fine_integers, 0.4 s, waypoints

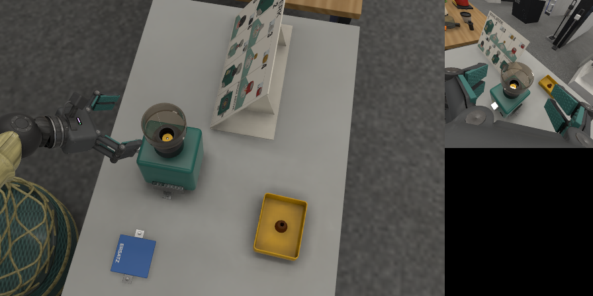R 677 59 361, 74 36 -57, 43 -90 -1, 112. Camera 868 -387 1275, 1 39 -92, 100 -3 0
67680,5925,36094,-25449,-5618,-13347,11198

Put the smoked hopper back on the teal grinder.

64662,4580,41025,-25496,-5633,-13286,11200
